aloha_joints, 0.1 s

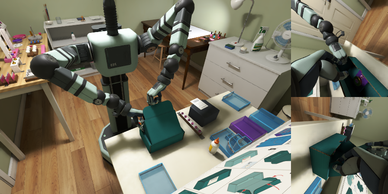R joints 111 26 38 117 -13 29 -138, 514 -5 84, 79 9 -61, -10 99 1, 0, tips 14 31 104, 15 42 105, 5 37 53, -8 36 47. L joints 145 23 23 119 -4 -13 -90, 459 73 163, 29 1 -96, -2 100 1, 14, tips 13 -21 104, 13 -58 105, 5 -37 62, -8 -34 55. Torso joints 740. Base. Camera 946 -196 670, -71 31 -63, 41 91 0
[2.528, 0.401, 0.407, 2.085, -0.073, -0.229, -1.578, 0.17, 0.013, -0.021, 0.104, 0.013, -0.058, 0.105, 0.005, -0.037, 0.062, -0.008, -0.034, 0.055, 1.938, 0.453, 0.668, 2.050, -0.220, 0.503, -2.409, 0.00, 0.014, 0.031, 0.104, 0.015, 0.042, 0.105, 0.005, 0.037, 0.053, -0.008, 0.036, 0.047, 0.740, 0.000, 0.000, 0.000]

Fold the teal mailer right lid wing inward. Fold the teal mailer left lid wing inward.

[2.528, 0.405, 0.403, 2.086, -0.074, -0.231, -1.583, 0.17, 0.013, -0.020, 0.104, 0.013, -0.058, 0.105, 0.005, -0.036, 0.062, -0.008, -0.034, 0.055, 1.936, 0.452, 0.669, 2.048, -0.220, 0.502, -2.408, 0.00, 0.014, 0.030, 0.104, 0.015, 0.042, 0.105, 0.005, 0.037, 0.053, -0.008, 0.036, 0.047, 0.740, 0.000, 0.000, 0.000]
